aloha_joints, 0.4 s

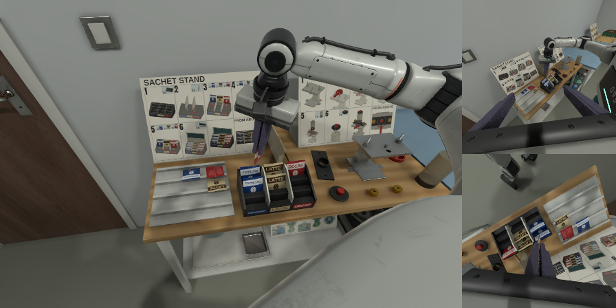R joints 78 65 -71 112 81 -97 106, 447 -331 189, 11 -5 -99, 87 48 8, 3. L joints 68 45 -12 136 -76 89 25, 332 83 463, 34 -78 -53, -90 -43 7, 128. Torso joints 398. Base. Camera 139 -44 571, 60 -39 -70, -54 -84 0
[1.179, 0.780, -0.205, 2.366, -1.320, 1.560, 0.431, 1.00, 1.359, 1.137, -1.239, 1.948, 1.421, -1.688, 1.849, 0.03, 0.398, 0.000, 0.000, 0.000]

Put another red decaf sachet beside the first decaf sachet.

[1.180, 0.780, -0.206, 2.366, -1.320, 1.561, 0.432, 1.00, 1.300, 1.303, -1.193, 1.804, 1.606, -1.762, 2.243, 0.05, 0.398, 0.000, 0.000, 0.000]
